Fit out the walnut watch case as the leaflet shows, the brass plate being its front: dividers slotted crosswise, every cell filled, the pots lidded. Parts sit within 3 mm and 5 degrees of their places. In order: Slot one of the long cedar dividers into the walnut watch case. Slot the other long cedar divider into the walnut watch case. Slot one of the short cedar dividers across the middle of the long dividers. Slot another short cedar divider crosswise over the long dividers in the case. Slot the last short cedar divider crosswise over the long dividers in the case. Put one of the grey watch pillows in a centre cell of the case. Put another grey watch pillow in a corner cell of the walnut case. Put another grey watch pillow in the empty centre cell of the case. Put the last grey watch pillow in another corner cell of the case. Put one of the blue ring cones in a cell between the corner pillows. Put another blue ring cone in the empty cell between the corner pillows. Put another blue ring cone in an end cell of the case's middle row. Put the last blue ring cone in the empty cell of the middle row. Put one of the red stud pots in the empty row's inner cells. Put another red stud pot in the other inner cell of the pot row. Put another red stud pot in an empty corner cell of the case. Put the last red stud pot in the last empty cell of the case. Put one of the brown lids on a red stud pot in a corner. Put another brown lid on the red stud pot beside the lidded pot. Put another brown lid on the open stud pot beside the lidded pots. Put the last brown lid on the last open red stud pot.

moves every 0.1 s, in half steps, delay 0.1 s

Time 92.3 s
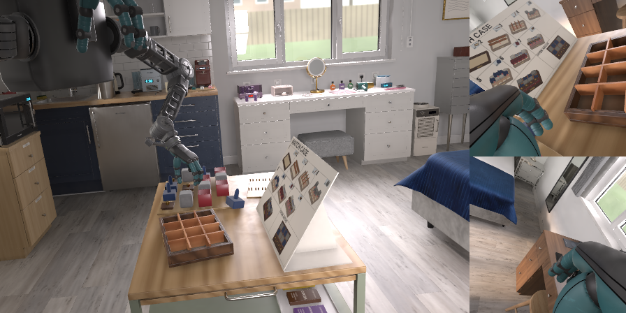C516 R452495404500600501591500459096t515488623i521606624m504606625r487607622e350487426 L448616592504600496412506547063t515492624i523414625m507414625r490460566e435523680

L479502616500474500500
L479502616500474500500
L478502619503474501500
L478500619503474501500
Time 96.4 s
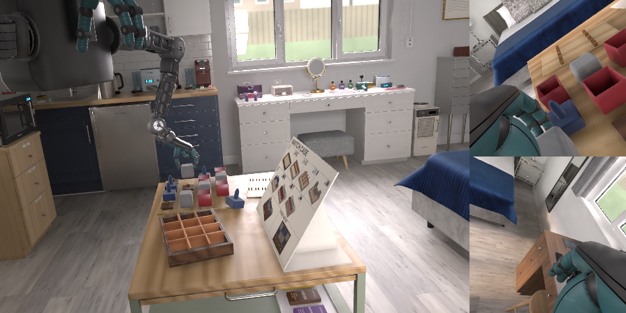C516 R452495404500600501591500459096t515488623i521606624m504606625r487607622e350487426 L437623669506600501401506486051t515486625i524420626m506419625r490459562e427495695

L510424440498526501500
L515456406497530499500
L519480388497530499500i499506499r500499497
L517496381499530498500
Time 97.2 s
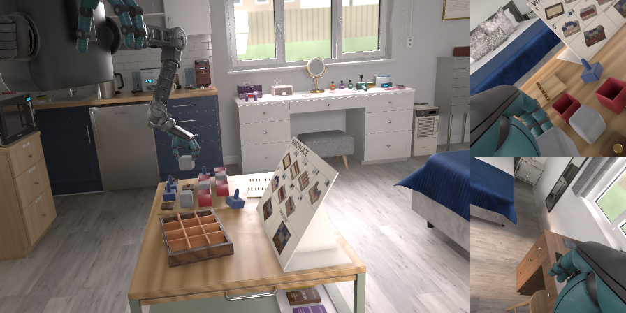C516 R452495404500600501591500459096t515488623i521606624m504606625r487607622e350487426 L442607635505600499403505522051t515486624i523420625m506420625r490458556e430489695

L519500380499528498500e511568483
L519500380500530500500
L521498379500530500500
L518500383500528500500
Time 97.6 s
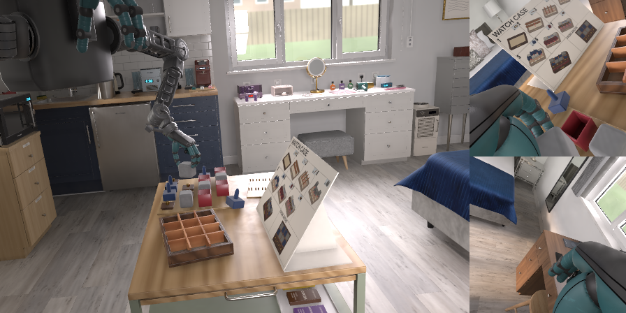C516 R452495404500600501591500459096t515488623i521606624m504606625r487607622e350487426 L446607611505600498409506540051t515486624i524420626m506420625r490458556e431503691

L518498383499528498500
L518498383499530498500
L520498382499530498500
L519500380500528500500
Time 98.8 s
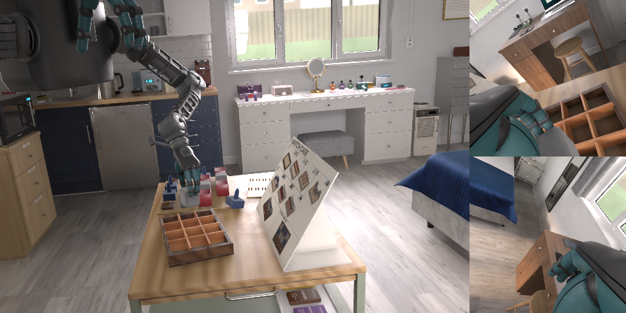C516 R452495404500600501591500459096t515488623i521606624m504606625r487607622e350487426 L456608539503600496447505585051t515486624i524420626m506420625r490458556e451536649

L513534420499528498500
L510548451500524500500
L505552475500518500500
L501540490498512501500
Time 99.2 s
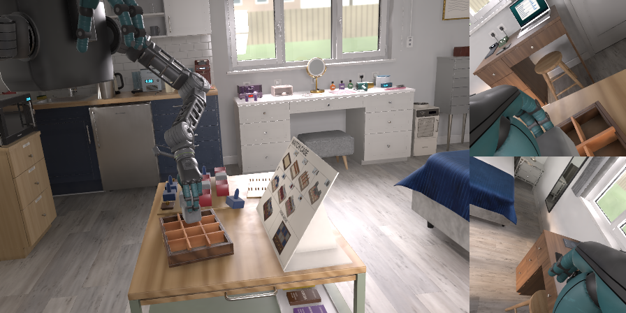C516 R452495404500600501591500459096t515488623i521606624m504606625r487607622e350487426 L459615521502600496465505594051t515486624i524420626m506420625r490458556e456537630

L500522500
hold
hold
hold
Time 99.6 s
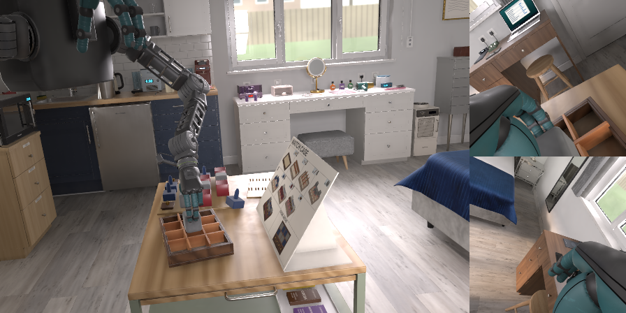C516 R452495404500600501591500459096t515488623i521606624m504606625r487607622e350487426 L459619521501600495469505595051t515486624i524420626m506420625r490458556e455538629

L501502502502500499500
L504508503
L503518501
L501528502
L500538500
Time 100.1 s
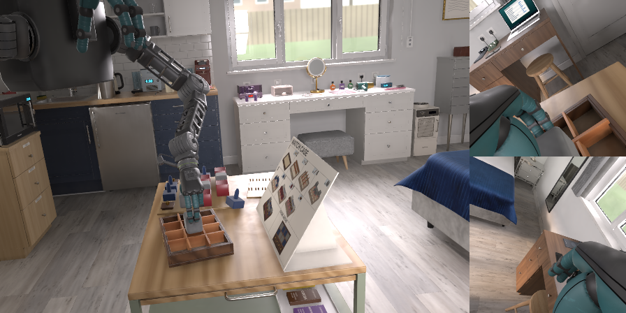C516 R452495404500600501591500459096t515488623i521606624m504606625r487607622e350487426 L460621521502600496469505595051t515486624i524420626m506420625r490458556e455538629

L500542500
L499538498
L500528500
hold
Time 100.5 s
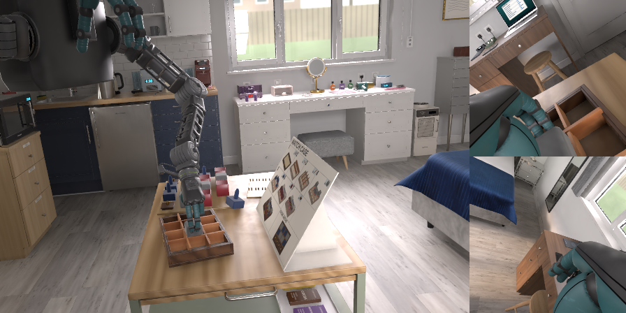C516 R452495404500600501591500459096t515488623i521606624m504606625r487607622e350487426 L459629521502600496469505595051t515486624i524420626m506420625r490458556e452541626

L500504500
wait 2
Lt501494500i500503500m500503500
Lt501500500i500500501m500501500
Lt500502500i500498500m500498500
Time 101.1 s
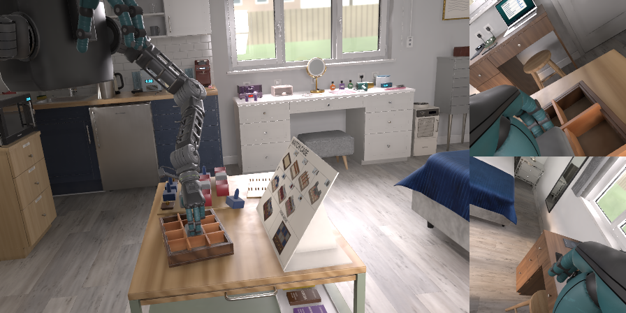C516 R452495404500600501591500459096t515488623i521606624m504606625r487607622e350487426 L460631521502600496469505595052t514486624i524420626m506419625r490458556e452542626

Lt500504500i500496500m500496500
Lt500504500i500495500m500495500
Lt500504500i500496500m500497500
Lr500501505
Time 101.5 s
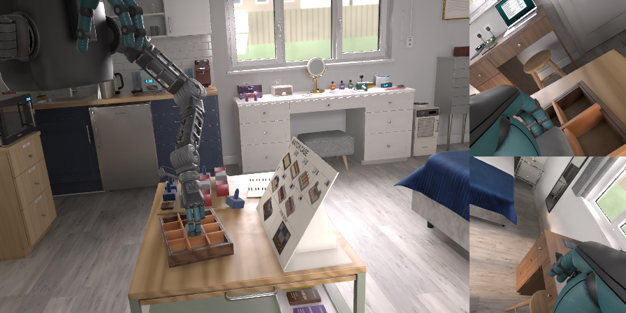C516 R452495404500600501591500459096t515488623i521606624m504606625r487607622e349487426 L459631521502600496469505595059t514490624i524416626m506416625r490458556e452542626

hold
Lr500501505
Lr500501505
Lr500501505
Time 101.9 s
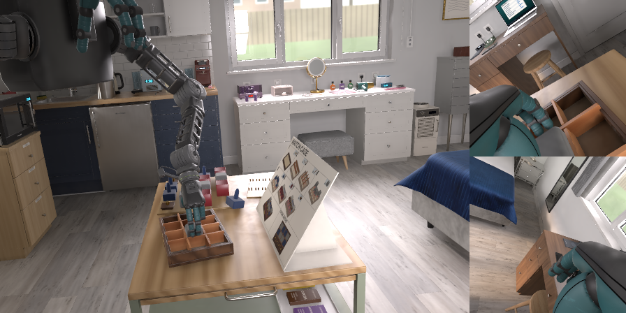C516 R452495404500600501591500459096t515488623i521606624m504606625r487607622e350487426 L460631521502600496469505595063t514492624i524414626m507415625r490459561e452542626

L500498500
L500488500
L500474500
L501466502
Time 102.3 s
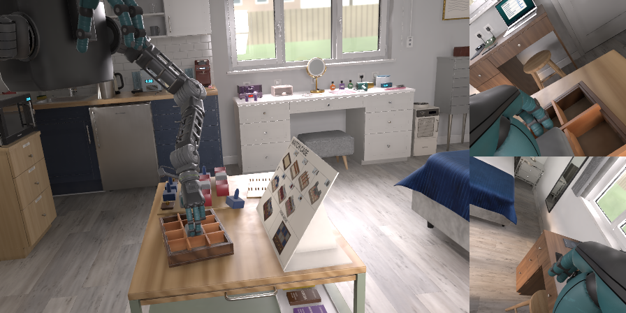C516 R452495404500600501591500459096t515488623i521606624m504606625r487607622e350487426 L459630521502600496469505595063t514493624i524414626m507415625r490460566e452542626

L501464502e516482509
L501472502
hold
hold
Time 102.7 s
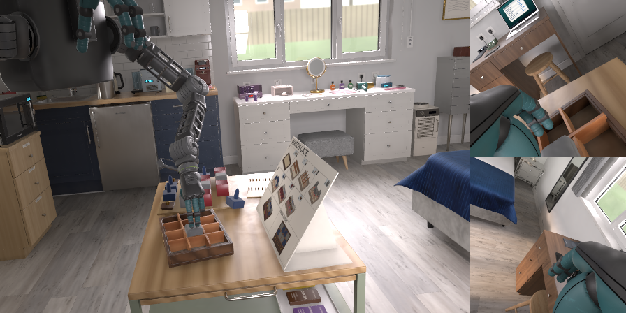C516 R452495404500600501591500459096t515488623i521606624m504606625r487607622e349487426 L460623521502600495469505595063t514493624i524414626m507415625r490460566e454539628

hold
hold
L502478512500490500500t501497500i500503500m500503500
L504460532500480500500
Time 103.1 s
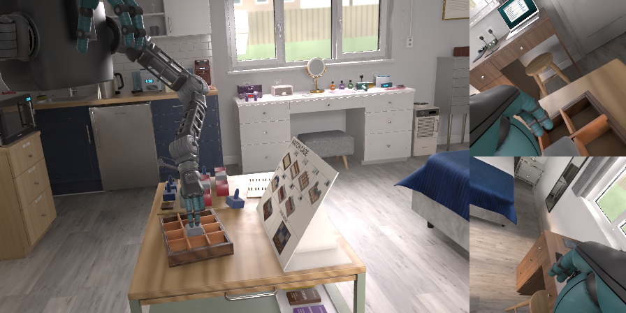C516 R452495404500600501591500459096t515488623i521606624m504606625r487607622e349487426 L460623521502600496469505595063t514493624i524414626m507415625r490460566e455538628

L506466570500470500500t500498500i500499499m500501499
L511486599500468500500t500492500i500502500m500503500r500500499
L513500616501466502500t500499500i500499500m500501500r500500501e469490601
L515502619498466501500t500495500i500503500m500503500r500500499e469482599
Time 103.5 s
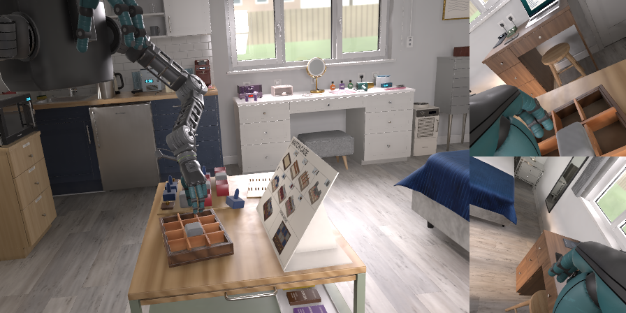C516 R452495404500600501591500459096t515488623i521606624m504606625r487607622e349487426 L461617533503600496453505588058t515489624i524415625m506417625r490460566e451539642

L516502617498466501500t500503500i500501500m500499500r500500501
L513502620500466500500
L514502618500466500500
L514502618500466500500
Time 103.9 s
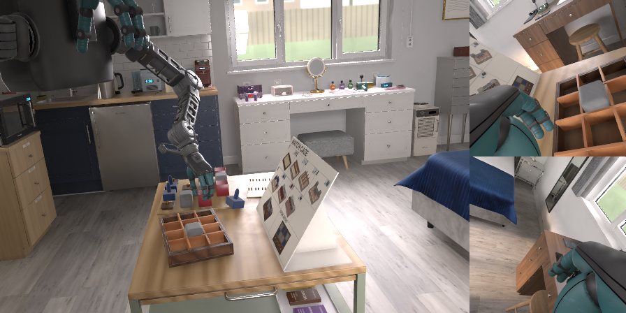C516 R452495404500600501591500459096t515488623i521606624m504606625r487607622e350487426 L464617558504600496433505574055t515488624i524417626m506418625r490460566e444534661

L514502618501466502500e471454568
L515502619501466502500e475448563
L517502618500466500500e477446558
L515504619500466500500e478444551
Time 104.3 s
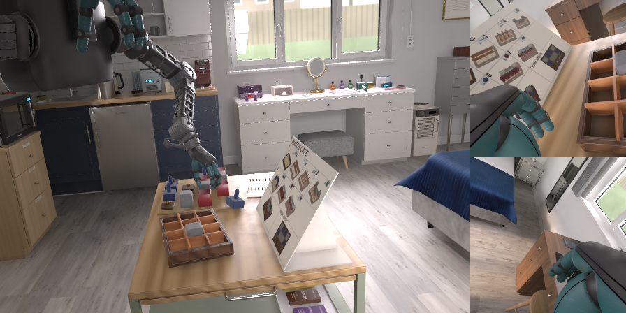C516 R452495404500600501591500459096t515488623i521606624m504606625r487607622e350487426 L467617582504600497418505557057t515489624i524417626m506417625r490460566e438526676

L514502618500466500500
L515502619500466500500
L513504620501466502500
L513504620503464501500
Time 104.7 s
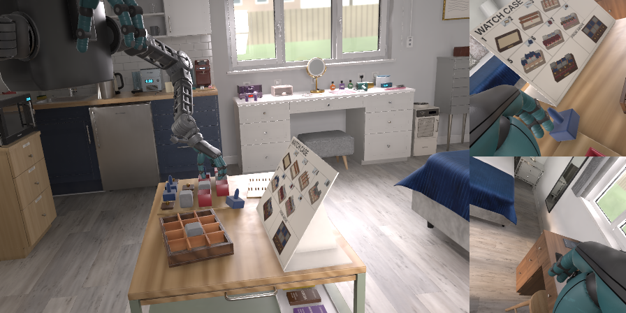C516 R452495404500600501591500459096t515488623i521606624m504606625r487607622e349487426 L470617606505600498407506536057t515489624i524417626m506417625r490460566e434514686

L514504618502464499500
L514502618500466500500
L515502619500466500500
L514504613501468502500
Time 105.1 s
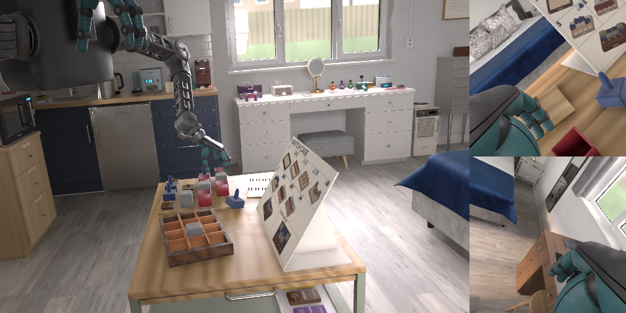C516 R452495404500600501591500459096t515488623i521606624m504606625r487607622e349487426 L473617630506600499401506513057t515489624i524417626m506417625r490460566e431503691

L508516582501472502500
L505526547500478500500
L501524518
L500510504502496499500
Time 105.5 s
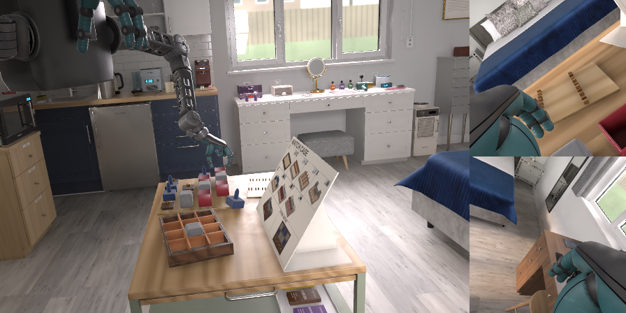C516 R452495404500600501591500459096t515488623i521606624m504606625r487607622e349487426 L476619647506600500400506493057t515489624i524417626m506417625r490460566e431498692

hold
hold
hold
L500500500
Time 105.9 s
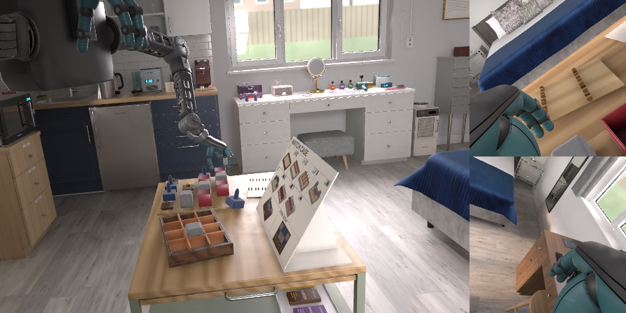C516 R452495404500600501591500459096t515488623i521606624m504606625r487607622e349487426 L476621648506600501401506491057t515489624i524417626m506417625r490460566e431499692

L499502498
L500512491
L499522482
L499528482
L501530490
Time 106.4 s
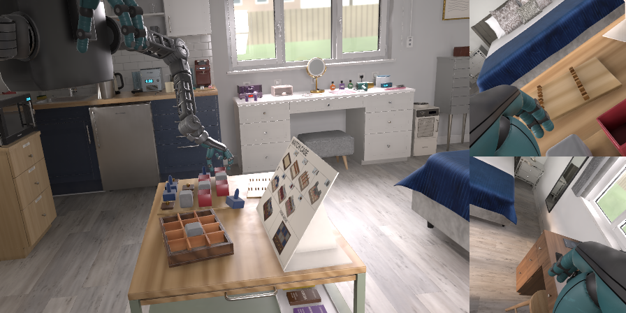C516 R452495404500600501591500459096t515488623i521606624m504606625r487607622e349487426 L476623646506600501401506491057t515489624i524417626m506417625r490460566e431502692

L501530497
L499528498
L499518498
L500508500
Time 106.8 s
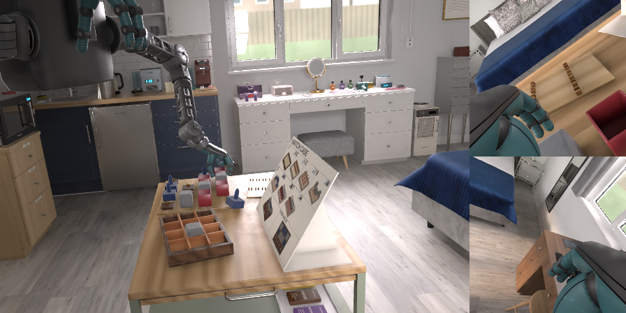C516 R452495404500600501591500459096t515488623i521606624m504606625r487607622e349487426 L476629645506600501401506491057t515489624i524417626m506417625r490460566e430508690

hold
hold
hold
Lt500495500i500505500m500505500
hold
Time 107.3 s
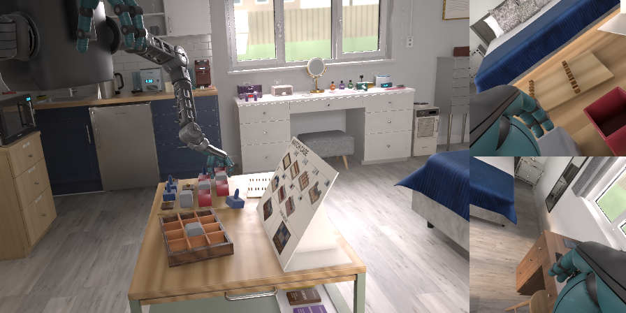C516 R452495404500600501591500459096t515488623i521606624m504606625r487607622e349487426 L476630645506600501401506491057t515489624i524417626m506417625r490460566e430509690

Lt500495500i500505500m500505500
Lt500496500i500505500m500505500
Lt500501500i500506500m500501500
Lt500498500i500501500
Lt501493499i499502499m500502499r500500498
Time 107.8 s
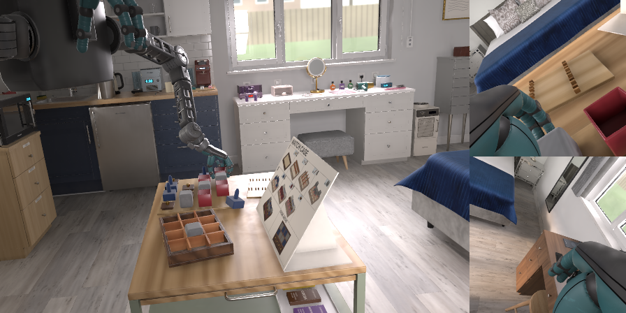C516 R452495404500600501591500459096t515488623i521606624m504606625r487607622e349487426 L476630645506600501401506491047t515486624i524423626m506423625r490460566e430509690

Lt501487499i499503499m500505499r500500497
L498486501i499505499
L500462500t501488499i500506500m500506499r500500497
L502432499500498500500i500507499r500500497
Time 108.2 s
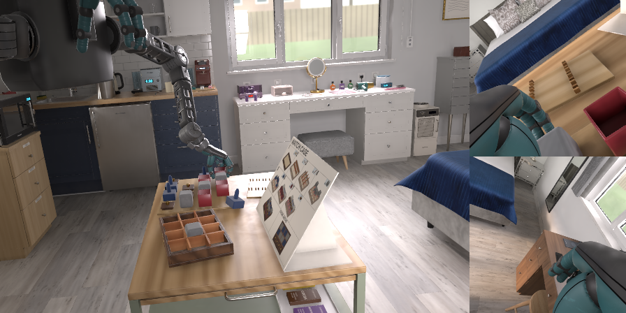C516 R452495404500600501591500459096t515488623i521606624m504606625r487607622e349487426 L475629645506600501401506491046t515484624i524423625m507423625r490460564e430509690

L501406493500496500500
L496408468500494500500t500488498r500500497
L492432431500494500500
L488464398499494503500r500499497
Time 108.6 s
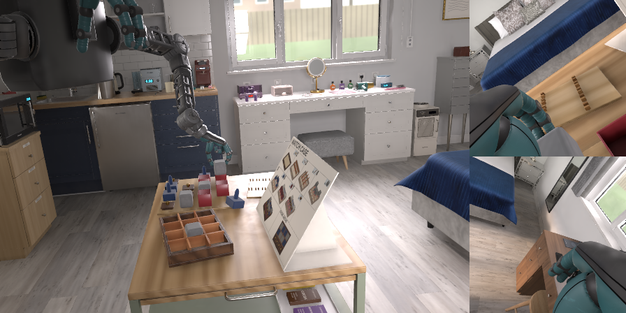C516 R452495404500600501591500459096t515488623i521606624m504606625r487607622e349487426 L475613642506600501401507489045t515484625i524424625m507423625r490460561e431496693

L487486384499494503500e512574475
L489496383500494500500
L488498381499494498500r500499498
L486498382500494500500
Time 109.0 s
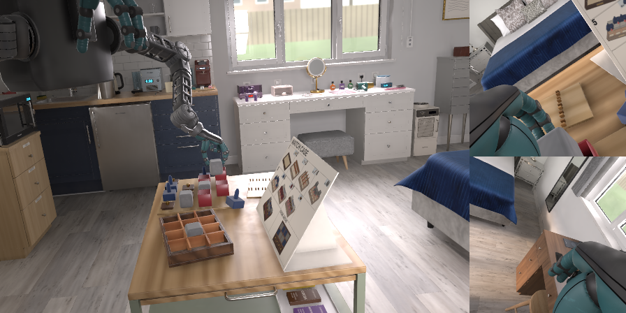C516 R452495404500600501591500459096t515488623i521606624m504606625r487607622e350487426 L473608621506600501401506484045t515484624i524424625m507423625r490459558e433508689

L486498382500494500500
L487498384500494500500t501488498r499499499
L486496382500494500500e511592415
L487498384500494500500e512584405
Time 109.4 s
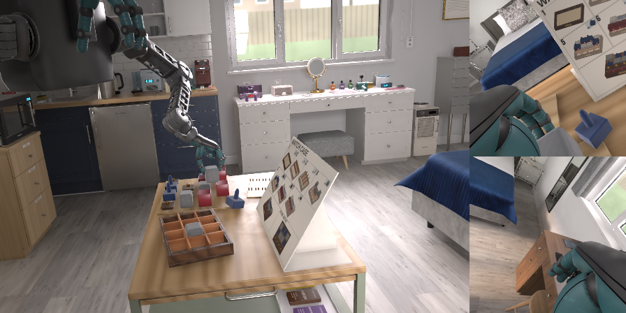C516 R452495404500600501591500459096t515488623i521606624m504606625r487607622e350487426 L469608598505600501402505479045t515484624i524424625m507423625r490458556e434529676

L489496383499494498500e508576398
L487498384499494498500e504568393
L487500384500494500500e502560387
L487512396500494500500e499550394
